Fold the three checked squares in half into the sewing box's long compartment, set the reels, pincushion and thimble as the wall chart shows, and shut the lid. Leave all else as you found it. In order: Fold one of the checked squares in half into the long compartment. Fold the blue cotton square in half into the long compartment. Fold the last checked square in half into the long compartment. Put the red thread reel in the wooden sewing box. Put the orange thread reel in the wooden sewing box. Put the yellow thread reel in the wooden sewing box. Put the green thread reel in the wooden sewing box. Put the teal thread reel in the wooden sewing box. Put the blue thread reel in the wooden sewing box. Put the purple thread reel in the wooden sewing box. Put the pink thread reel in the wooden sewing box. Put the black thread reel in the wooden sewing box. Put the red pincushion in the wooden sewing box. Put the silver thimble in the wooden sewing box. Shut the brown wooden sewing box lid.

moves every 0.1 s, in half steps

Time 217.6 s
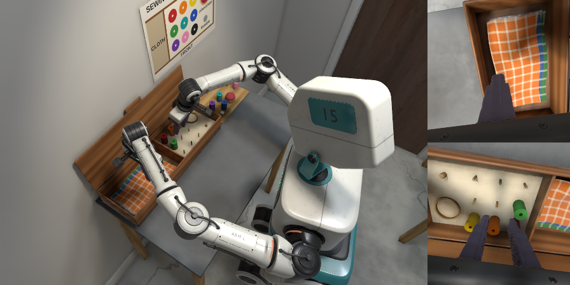C555 R468747443478597515444500417034e548690469 L445746386500600500417500556000e487694326

R550498580e559502555
R553500582e566502552
R554502583e567506548
R553502582
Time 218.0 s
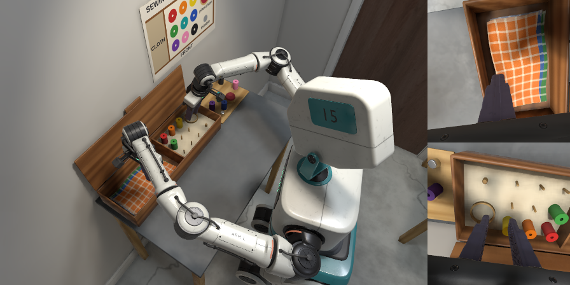C555 R481747464478596514444500417034e563691481 L445746386500600500417500556000e487694326

R553500582
R553500582
R551500581
R548500579
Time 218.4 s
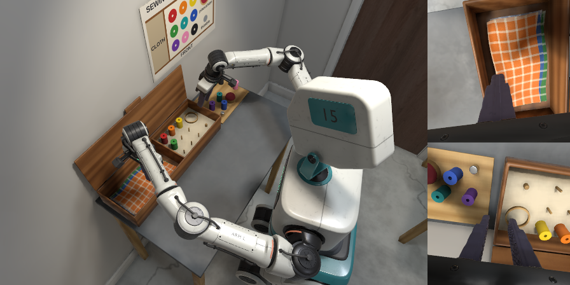C555 R493747482478597514444500417034e578695489 L445746386500600500417500556000e487694326

R547500573
R545500569
R541500564
R539500560e540506508
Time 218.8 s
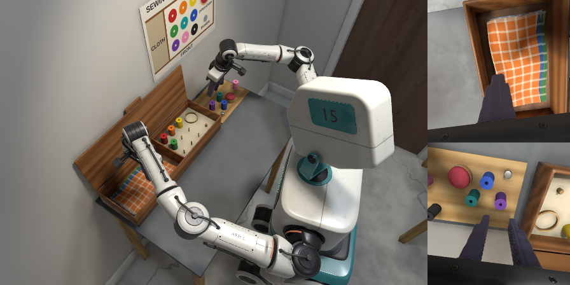C555 R503747497478597514444500417034e589699493 L445746386500600500417500556000e487694326

R535504555e537504506
R531508548
R525518539
R519528530
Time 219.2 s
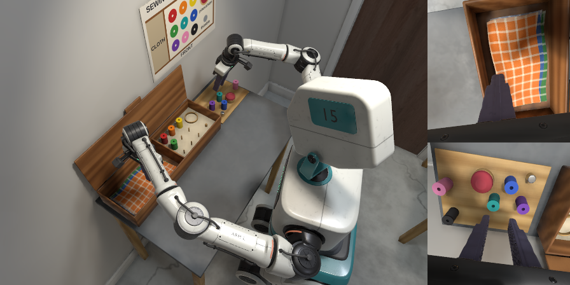C555 R509749506478597514444500417034e596701494 L445746386500600500417500556000e487694326

R513534521
R508534510
R502528504
R500524500
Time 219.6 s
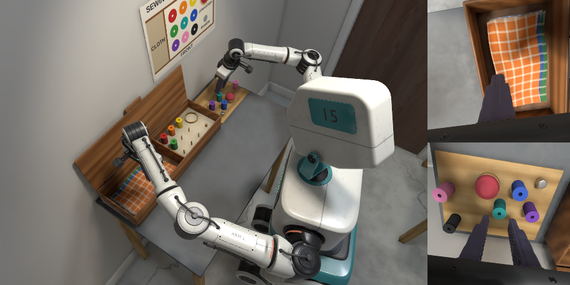C555 R510757509479597514444500417034e599703495 L445746386500600500417500556000e487694326

R500518500
R502514501
R500508500
hold
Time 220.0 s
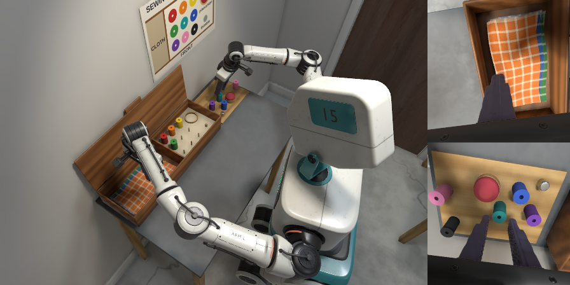C555 R511759509479597514444500417034e599704495 L445746386500600500417500556000e487694326

hold
hold
R500504500
R500512500
R500518500
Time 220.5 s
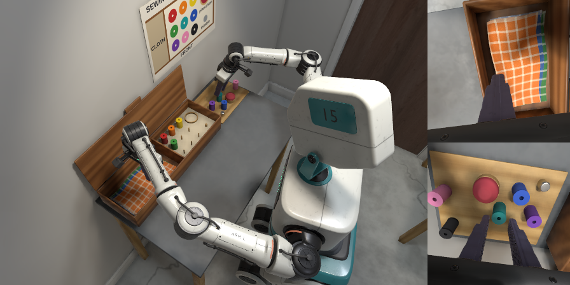C555 R510761509479597514444500417034e599705495 L445746386500600500417500556000e487694326

R500522500
R500524500
R500524500
R500522500
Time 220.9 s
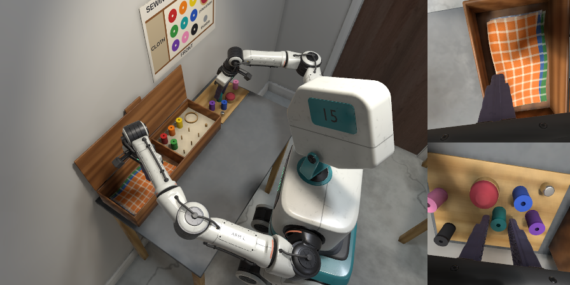C555 R510766509479597514444500417034e600706495 L445746386500600500417500556000e487694326

R500518500
R500514500
R500510500
hold
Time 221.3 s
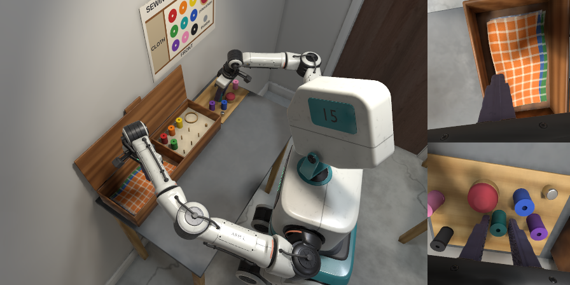C555 R510769509479597514444500417034e600707495 L445746386500600500417500556000e487694326

hold
hold
R500500500500500500497
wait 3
R500500500500500500497
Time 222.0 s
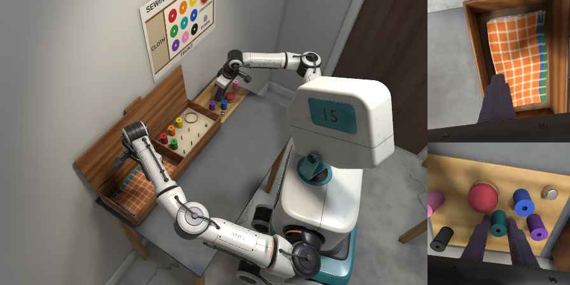C555 R510769509479597514444500417031e600707495 L445746386500600500417500556000e487694326

hold
R498500499500500500497
hold
hold
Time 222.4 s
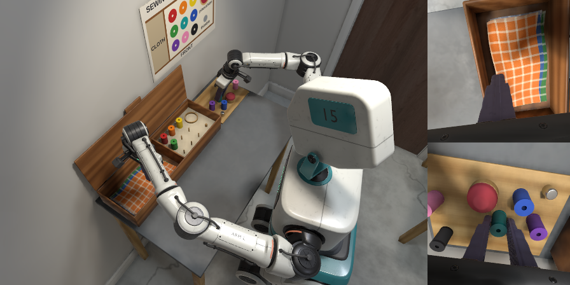C555 R510769509479597514444500417028e600707495 L445746386500600500417500556000e487694326

hold
R500494500
R500486500500500500497
R500478500
R502472501
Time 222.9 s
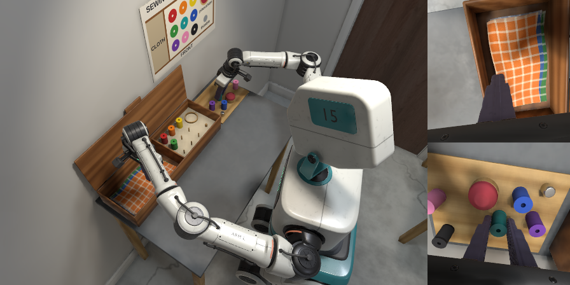C555 R510766509479597514444500417028e600706495 L445746386500600500417500556000e487694326

R500464500
R500456500
R498446499
R496442495e488478497
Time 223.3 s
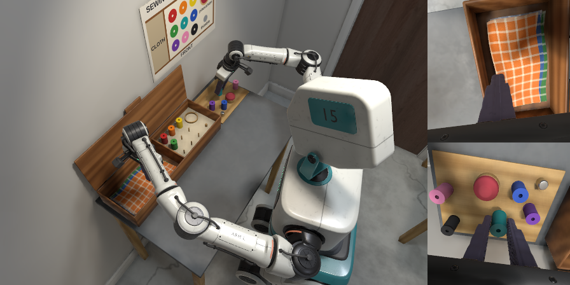C555 R510757509479597514444500417028e599704495 L445746386500600500417500556000e487694326

R488442482e482472495
R479446464
R465464445
R455482431
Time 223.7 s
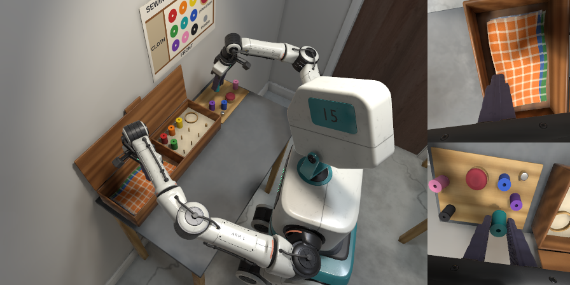C555 R507746503478597514444500417028e593698493 L445746386500600500417500556000e487694326

R451496423
R449500419
R449500419
R452500421e447480478
